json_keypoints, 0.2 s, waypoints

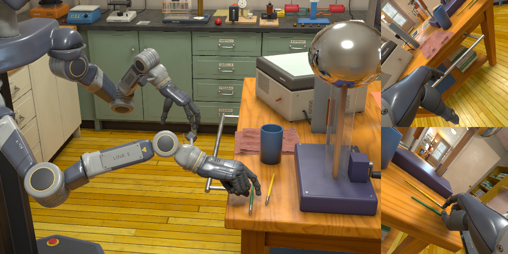R 767 -106 794, 44 5 -90, 89 11 44, 0, tips 21 59 116, 21 87 125, 5 33 88, -9 35 63, -20 35 59. L 445 277 797, 0 0 -100, -100 0 0, 96, tips 15 12 123, 21 -106 124, 4 -106 125, -13 -107 122, -28 -104 102. Camera 1026 -1166 1463, -32 86 -40, 94 34 -2
{"right": {"points": [715.1, -111.6, 901.7, 758.5, -106.8, 789.5, 776.3, -104.6, 798.3], "thumb": [20.6, 58.7, 115.7], "index": [20.6, 87.1, 125.4], "middle": [5.4, 32.6, 87.6], "ring": [-9.3, 34.7, 63.4], "little": [-20.0, 34.9, 59.1]}, "left": {"points": [445.4, 277.3, 917.2, 387.1, 277.0, 797.4, 503.1, 277.1, 797.1], "thumb": [15.0, 12.0, 123.1], "index": [21.1, -105.7, 124.2], "middle": [4.0, -106.2, 125.3], "ring": [-12.5, -106.9, 121.5], "little": [-28.1, -104.4, 102.2]}}

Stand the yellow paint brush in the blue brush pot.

{"right": {"points": [714.1, -112.8, 892.7, 757.1, -108.0, 780.4, 775.1, -105.8, 789.1], "thumb": [19.4, 57.8, 116.3], "middle": [5.5, 32.7, 86.9], "ring": [-9.8, 34.4, 63.0], "little": [-18.8, 34.5, 58.8]}, "left": {"points": [445.7, 277.8, 916.8, 387.5, 277.6, 796.9, 503.5, 277.7, 796.7]}}
